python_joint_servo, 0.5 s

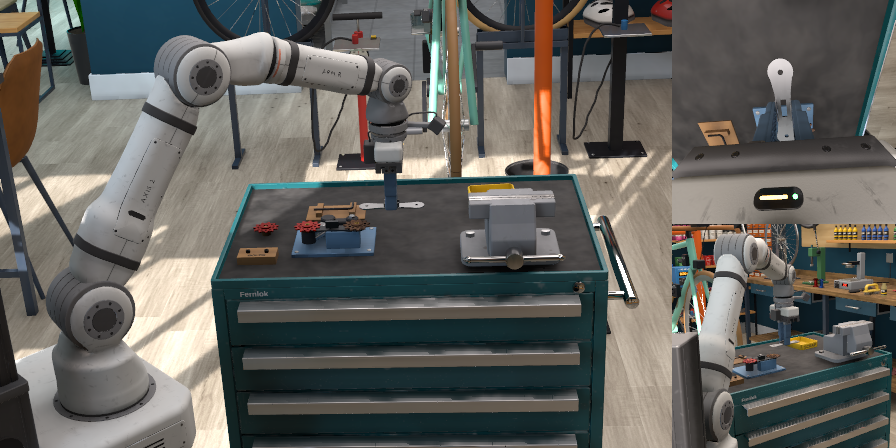R joints 9 28 82 0 70 -143, 633 -86 86, 0 0 -100, -71 -70 0, 18. Torso joints 454. Base. Camera -640 -1465 856, 58 71 -40, 75 -66 -6
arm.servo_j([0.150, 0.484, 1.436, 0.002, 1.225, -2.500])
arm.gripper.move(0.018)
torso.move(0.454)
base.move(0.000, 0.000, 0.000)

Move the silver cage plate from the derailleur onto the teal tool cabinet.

arm.servo_j([0.176, 0.614, 1.381, 0.001, 1.146, -2.525])
arm.gripper.move(0.000)
